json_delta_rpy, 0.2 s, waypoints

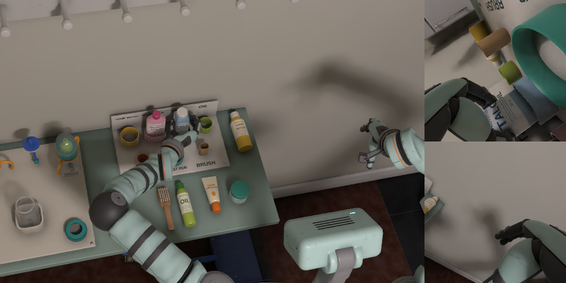R 464 -134 361, 0 0 -100, 100 0 0, 81, tips 13 -10 103, 18 89 104, 3 90 105. L 680 297 71, 93 21 -28, -23 97 -1, 35, tips 13 -14 105, 17 -61 106, 4 -62 105. Base. Camera -267 387 1682, 48 -10 -87, 0 -99 11

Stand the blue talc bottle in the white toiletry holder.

{"right": {"position": {"x": 0.2, "y": -0.2, "z": -0.1}}, "left": {"position": {"x": 0.5, "y": -0.2, "z": -7.2}, "rotation": {"roll": 0.1, "pitch": 0.0, "yaw": 0.0}, "grip": 0.24, "thumb": {"thumb_x": 1.5, "thumb_y": -22.1, "thumb_z": -5.1}, "index": {"index_x": -0.5, "index_y": 15.1, "index_z": -3.5}, "middle": {"middle_x": -0.4, "middle_y": 8.0, "middle_z": -2.1}}}
